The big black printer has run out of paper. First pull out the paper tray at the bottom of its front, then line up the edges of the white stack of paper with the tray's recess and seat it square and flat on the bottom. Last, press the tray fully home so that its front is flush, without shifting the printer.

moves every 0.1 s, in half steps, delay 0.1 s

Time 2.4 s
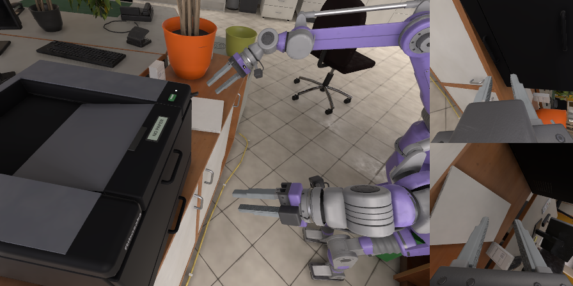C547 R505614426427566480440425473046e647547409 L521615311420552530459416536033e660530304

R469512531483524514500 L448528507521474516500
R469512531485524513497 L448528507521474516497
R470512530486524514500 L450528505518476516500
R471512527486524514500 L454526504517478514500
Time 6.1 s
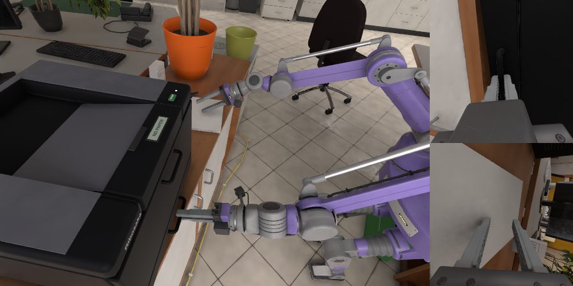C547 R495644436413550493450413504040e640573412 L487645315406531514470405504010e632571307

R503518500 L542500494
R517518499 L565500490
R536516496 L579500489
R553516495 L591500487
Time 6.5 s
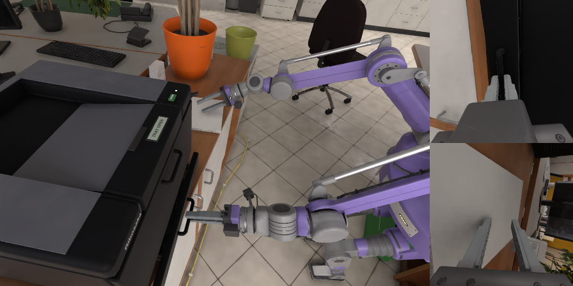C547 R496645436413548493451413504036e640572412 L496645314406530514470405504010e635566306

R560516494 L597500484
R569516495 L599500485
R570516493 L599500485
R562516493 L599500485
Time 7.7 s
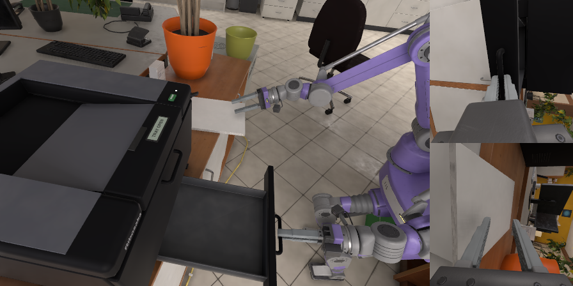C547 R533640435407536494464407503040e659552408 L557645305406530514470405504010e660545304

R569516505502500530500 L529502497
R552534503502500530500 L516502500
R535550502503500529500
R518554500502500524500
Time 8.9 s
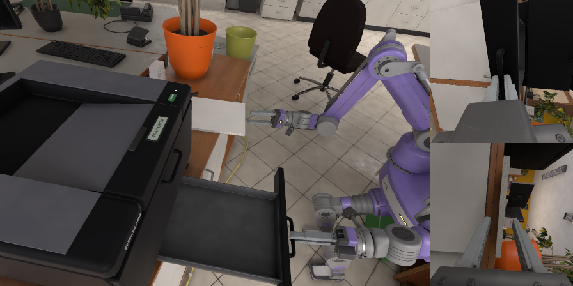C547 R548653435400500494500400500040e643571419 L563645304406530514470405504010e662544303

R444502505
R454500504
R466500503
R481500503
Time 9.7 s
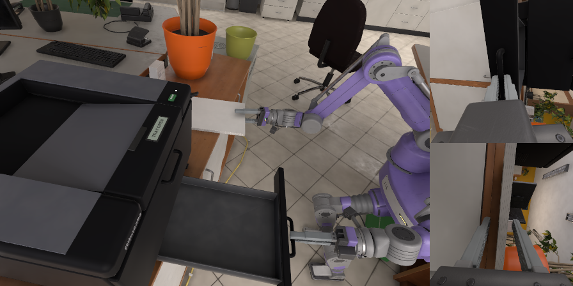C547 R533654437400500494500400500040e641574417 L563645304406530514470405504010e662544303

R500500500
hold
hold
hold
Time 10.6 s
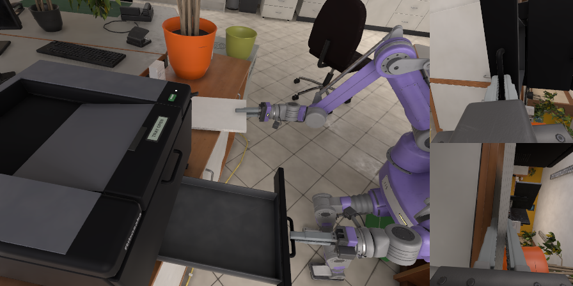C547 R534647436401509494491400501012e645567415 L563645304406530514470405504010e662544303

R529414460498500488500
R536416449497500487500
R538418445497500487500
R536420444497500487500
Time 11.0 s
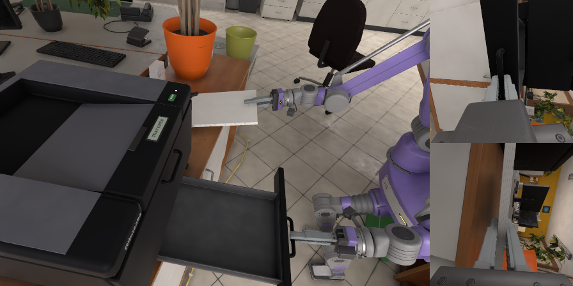C547 R542629427403525495475403502012e665547405 L563645304406530514470405504010e662544303

R537422441497500487500
R538426437497500490500
R540434430497500490500
R541442424498500488500
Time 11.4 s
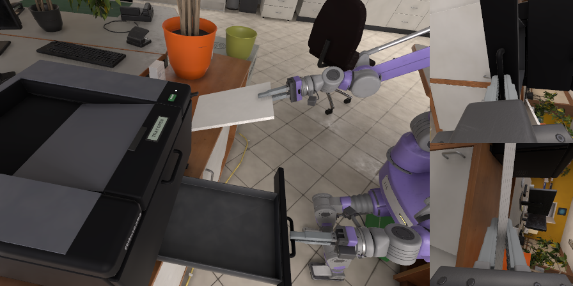C547 R550613414408539496461408504012e690536395 L563645304406530514470405504010e662544303

R538446421497500490500
R534450419495500491500
R520462415498500494500
R507474411499500498500
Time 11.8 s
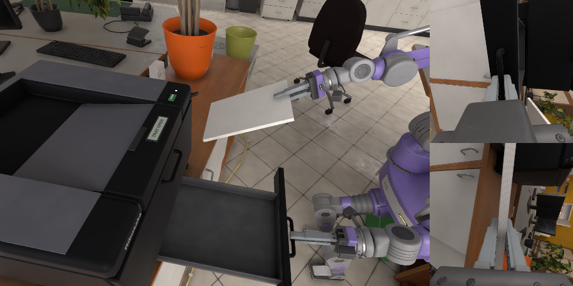C547 R559602398414550497450414505012e708534393 L563645304406530514470405504010e662544303

R493486404497500503500
R486492402
R482494398498500507500
R484494396
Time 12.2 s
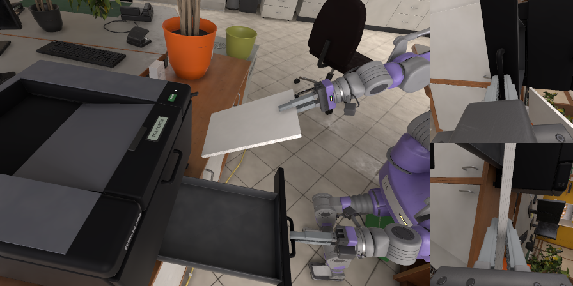C547 R557600377414551498449414506012e708534397 L563645304406530514470405504010e662544304

R482494395498498504500
R482494398
R482494398498500504500
R482496398
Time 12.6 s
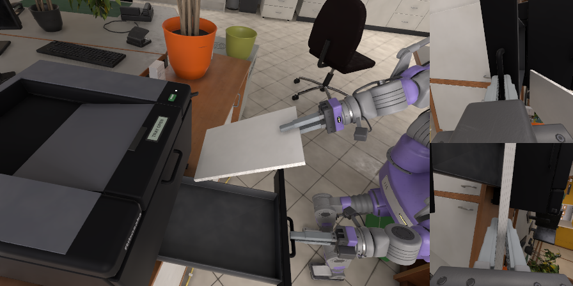C547 R553599354414551499449414507012e698535397 L563645304406530514470405504010e662544304

R482496398499500506500
R482498398
R481504399
R481508406
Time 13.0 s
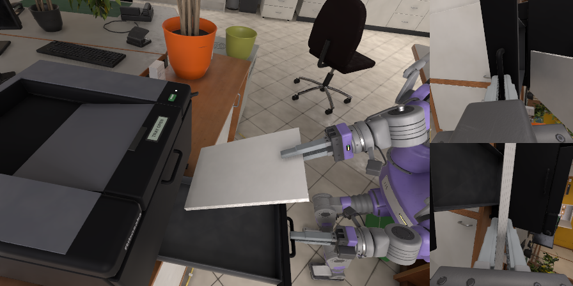C547 R549600331414551500449414507012e685537390 L563645304406530514470405504010e662544304

R485506419
R487504435
R490502451
R493500464
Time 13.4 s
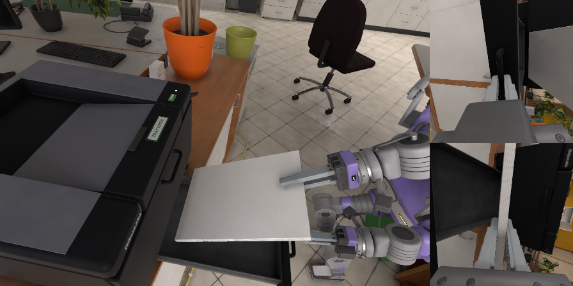C547 R546602314414551499449414507012e676542381 L563645304406530514470405504010e662544304

R497498481
hold
hold
R494520502
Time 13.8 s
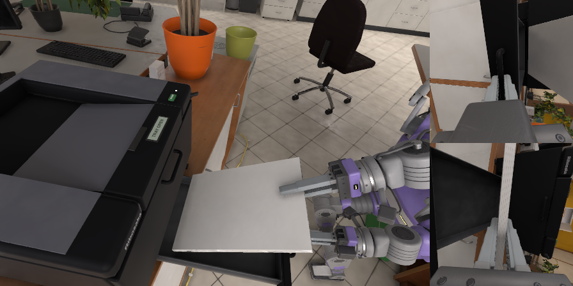C547 R545602310414551499449414507012e674543378 L563645304406530514470405504010e662544304

R486542502499500506500
R476548502
R468544506
R462534508
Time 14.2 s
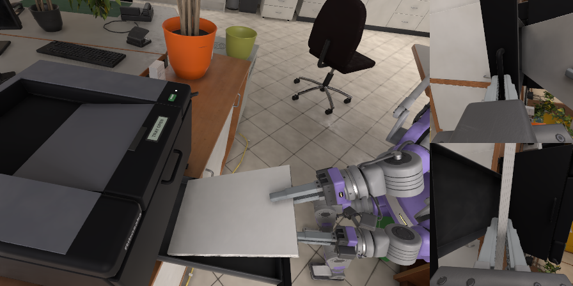C547 R541611310414550499450414508012e670545376 L563645304406530514470405504010e662544303

R460524508499502506500
R464514507
R473510505501500504540
R486504502501498504540
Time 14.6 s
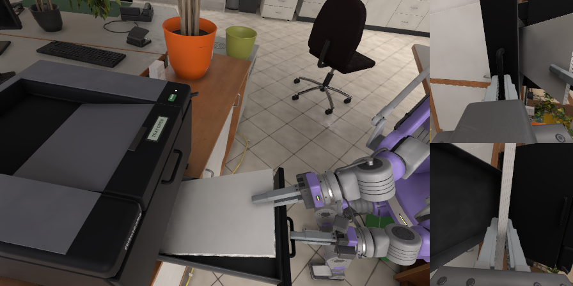C547 R533617312413550499450414508012e664550372 L563645304406530514470405504010e662544304

R496502501500500503540
R497500503498500501540
R498500501498500501539
hold
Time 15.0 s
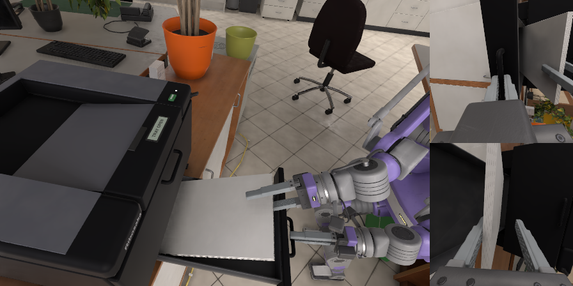C547 R532617312412548499452413508059e663551372 L563645304406530514470405504010e662544303

hold
hold
R503500500500500497500
R507504499498500488500
R512510498498500478500
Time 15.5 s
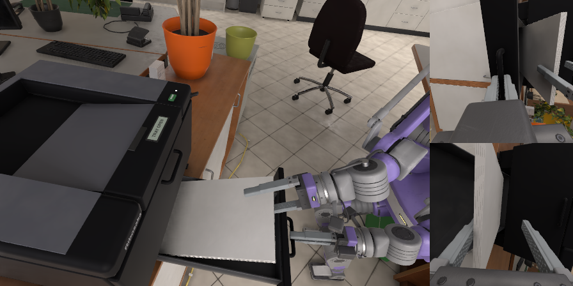C547 R532618312413549499452413508076e663551372 L563645304406530514470405504010e662544303

R513514500497500474500
R514512498496500470500
R516510497494500468500
R517508496494500468500
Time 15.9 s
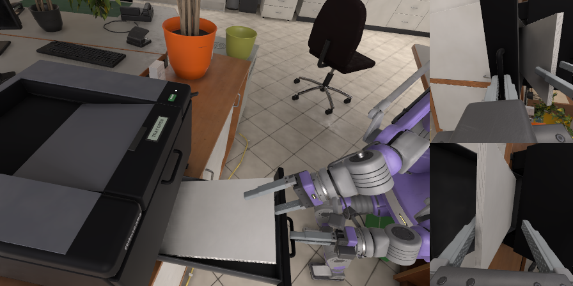C547 R534620312423564498436424510076e662551372 L563645304406530514470405504010e662544303

R516506497494500468500
R513504497494500468500
R512504498496500470500
R510506499496500470500
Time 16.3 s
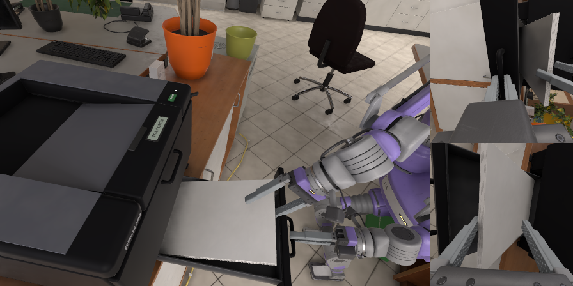C547 R538622311441580495420441513076e660553371 L563645304406530514470405504010e662544303

R512526498494500468500
R512548498494500468500
R507554499494500471500
R504550499495500473500
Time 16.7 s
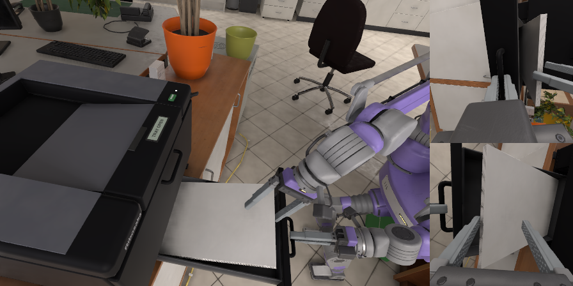C547 R540628310461592492408463514076e653559369 L563645304406530514470405504010e662544303

R500550500496500477500
R498552501496500480500
R496544501497500484500
R494534502498500488500
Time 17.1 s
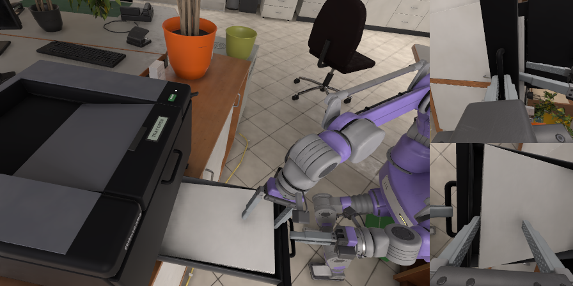C547 R541639310480597489403481515076e645569366 L563645304406530514470405504010e662544303

R494526502499500493500
R494520502501502494500
R494516502499502496500
R494510502499500496503
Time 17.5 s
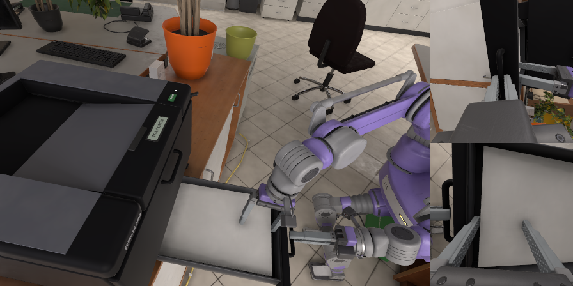C547 R542645310488598488402490515077e641575365 L563645304406530514470405504010e661544303

R498504501
R501500502500500500500
R504494502
R503486503
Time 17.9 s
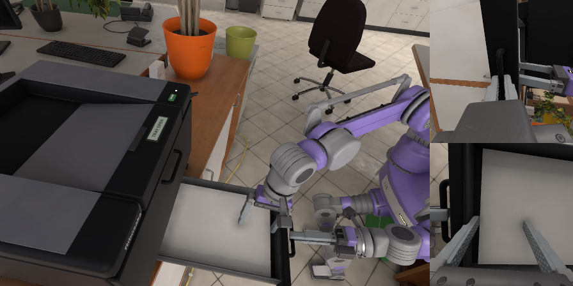C547 R542647310490599487401492515080e640577365 L563645304406530514470405504010e662544303

R504470505
R505452506
R506432508
R508424509
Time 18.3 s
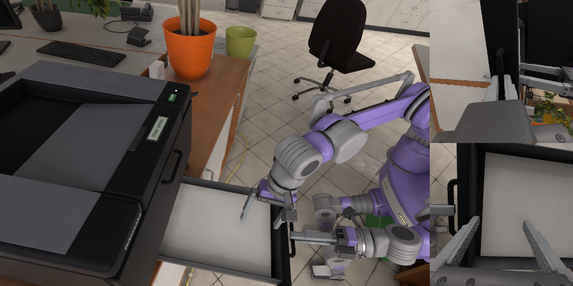C547 R542640311490599487401492515080e642575365 L563645304406530514470405504010e662544303

R505452506
R503484503
hold
hold
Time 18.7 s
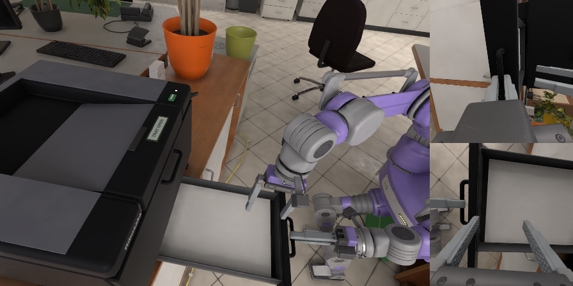C547 R544629312490599487401492515080e643573366 L563645304406530514470405504010e662544303

R504486533 L471502506
R508470566 L444502511
R510464580 L419502515
R511464579 L406502516
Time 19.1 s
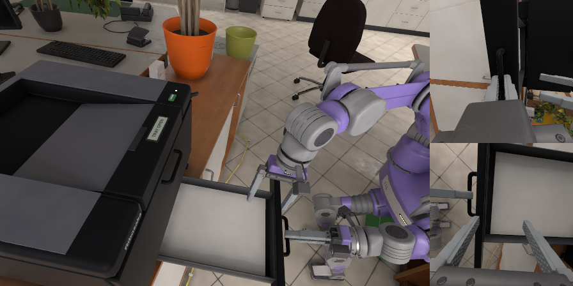C547 R545626320490599487402492515080e645567370 L558645304406530514470405504010e660545304

R511462579 L399502517
R511462579 L396502516
R511464579 L395500518
R511464579 L395500518
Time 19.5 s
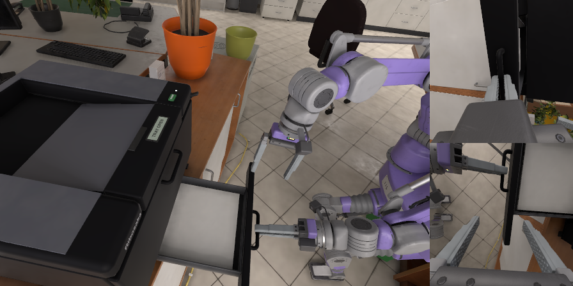C547 R547617337490599487402492515080e652558379 L537645308406531514470405504010e653549304

R511466572 L396500516
R509472560 L399500517
R505484535 L401500515
L403500516
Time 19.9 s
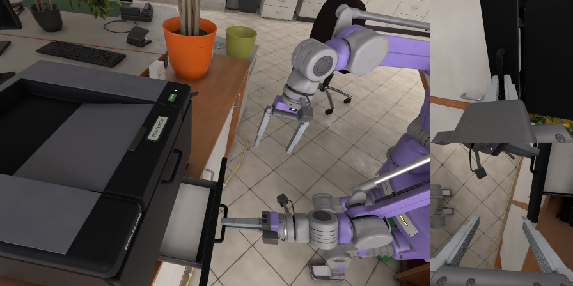C547 R550610353490599487401492515080e656553385 L515645311406531514469405504010e644557305

L417500512
L432500510
L447500508
R500500500 L458500506
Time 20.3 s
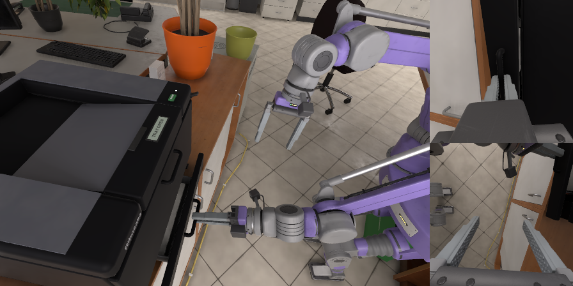C547 R550609354490599487401492515080e657552385 L496645314406531514469405504010e636565306

L470500504
L477500504
L481500503
L486500502
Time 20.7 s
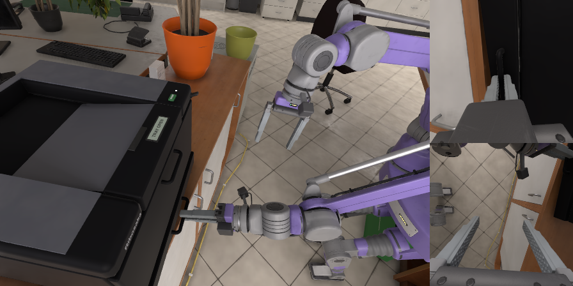C547 R550609354490599487401492515080e657552385 L489645315406531514469405504010e632569306

L493498501
hold
hold
L497498500500500500520
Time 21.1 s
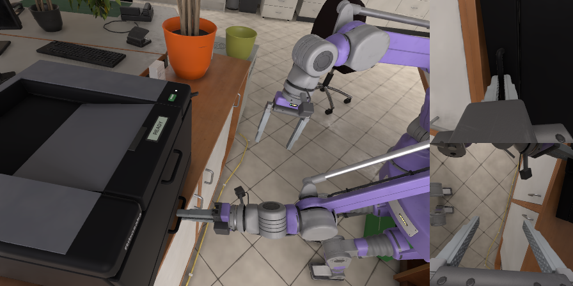C547 R550609354490599487401492515080e657552385 L487645315406531514469405504010e632571307

L504498499
L527492495
L553484492
L570476491
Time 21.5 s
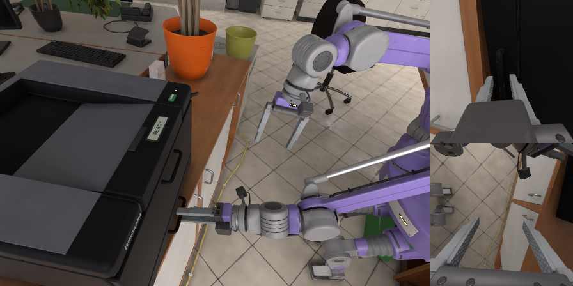C547 R550609354490599487401492515080e657552385 L490645315406531514469405504030e633568306

L576474488
L573476488
L566480489
L540488495
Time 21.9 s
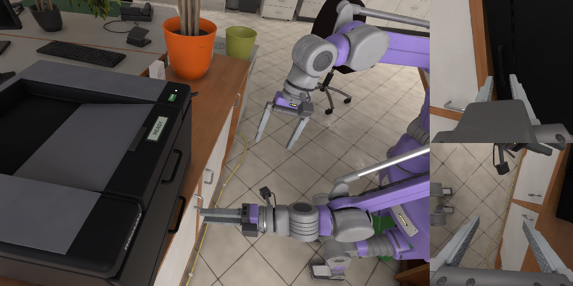C547 R550609354490599487401492515080e657552385 L506639312406531514469405504030e643557306

L513496500
hold
hold
hold
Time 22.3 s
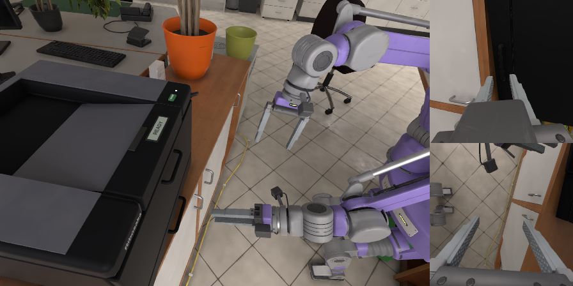C547 R550609354490599487401492515080e657552385 L511638312406531514469405504030e647554306

hold
hold
hold
hold
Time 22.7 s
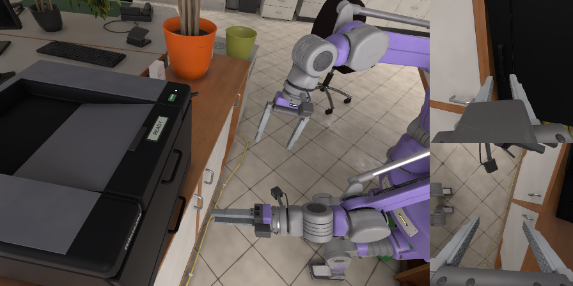C547 R550609354490599487401492515080e657552385 L511638312406531514469405504030e647554306

hold
hold
hold
hold
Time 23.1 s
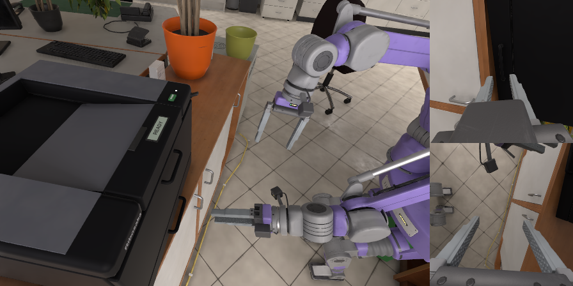C547 R550609354490599487401492515080e657552385 L511638312406531514469405504030e647554306

done
